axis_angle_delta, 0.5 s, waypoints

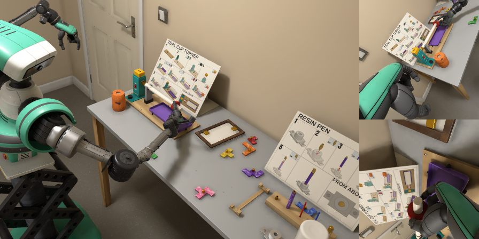R 689 -196 113, 51 81 28, 51 -2 -86, 26, tips 17 20 124, 14 79 125, 6 45 63, -10 43 56, -22 42 51. L 403 300 313, -1 0 -100, -82 58 1, 37, tips 15 -11 124, 15 -82 125, 6 -43 74, -10 -40 66, -21 -39 59. Base. Camera -237 -1183 1068, 55 57 -61, 75 -66 6

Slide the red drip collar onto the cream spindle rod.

right position: -0.1 13.1 -0.2; gripper: 1.2; thumb: 0.4 4.4 -1.9; index: 0.8 -4.8 -2.0; middle: 0.0 0.0 -0.1; ring: 0.0 0.0 0.0; little: 0.0 0.0 0.0
left position: 0.0 0.0 0.0; gripper: 3.7; thumb: 0.0 0.1 0.0; index: 0.0 0.0 0.0; middle: 0.0 0.0 -0.1; ring: 0.0 0.0 -0.1; little: 0.0 0.0 0.0
base: 0.0 0.0 0.0
